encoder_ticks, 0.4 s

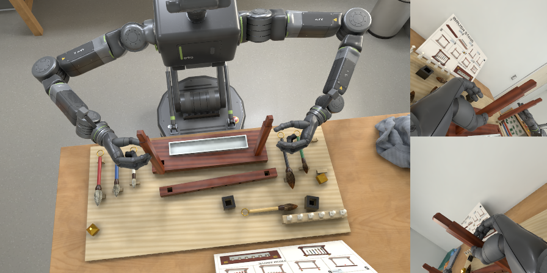R joints 63 75 -42 117 139 -13 37, 537 -192 243, 10 99 4, 99 -10 4, 17, tips 15 30 124, 23 62 125, 7 62 125, -10 42 56, -22 42 51. L joints 130 84 -128 115 24 25 151, 504 221 169, 1 -100 -1, -100 -1 1, 34, tips 16 -22 125, 24 -71 125, 6 -71 125, -10 -40 66, -22 -40 59. Torso joints 131. Base. Camera 888 -46 1090, -41 3 -91, 11 99 -2
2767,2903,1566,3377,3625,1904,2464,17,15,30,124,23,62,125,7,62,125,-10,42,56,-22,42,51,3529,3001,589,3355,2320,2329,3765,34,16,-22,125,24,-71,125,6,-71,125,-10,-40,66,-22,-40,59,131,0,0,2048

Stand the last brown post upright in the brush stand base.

2648,2936,1665,3410,3710,1834,2390,2,17,51,118,22,51,121,6,51,121,-11,42,56,-22,42,51,3528,3000,589,3354,2321,2329,3763,35,15,-22,125,24,-71,125,6,-71,125,-10,-40,66,-21,-40,58,131,0,0,2048
